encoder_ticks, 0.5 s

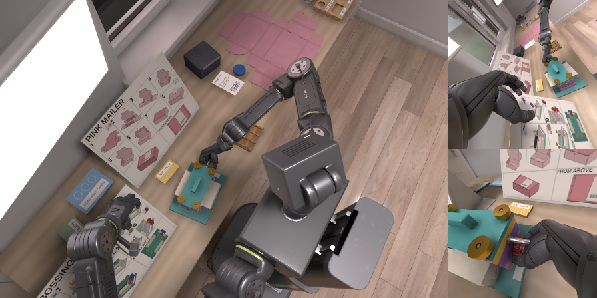R joints 64 62 -102 128 45 -26 94, 360 -73 38, -33 69 -65, 94 16 -30, 14, tips 12 21 105, 12 59 105, 5 37 63, -8 34 56, -18 33 50. L joints 135 74 -112 120 125 -68 -23, 401 221 324, 0 0 -100, -38 92 0, 40, tips 12 -13 104, 20 -66 105, 6 -66 105, -8 -34 55, -18 -33 50. Torso joints 680. Base. Camera 123 236 1178, 19 -34 -92, -85 -53 2
2776,2758,891,3505,2565,1747,3117,14,12,21,105,12,59,105,5,37,63,-8,34,56,-18,33,50,3579,2892,771,3412,3466,1277,1782,40,12,-13,104,20,-66,105,6,-66,105,-8,-34,55,-18,-33,50,680,0,0,2048

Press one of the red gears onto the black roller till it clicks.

2759,2738,909,3509,2537,1725,3148,0,12,35,102,14,45,102,5,37,57,-8,34,51,-17,33,46,3579,2895,771,3411,3467,1276,1779,40,13,-12,104,20,-66,105,6,-66,105,-8,-34,55,-18,-33,50,680,0,0,2047
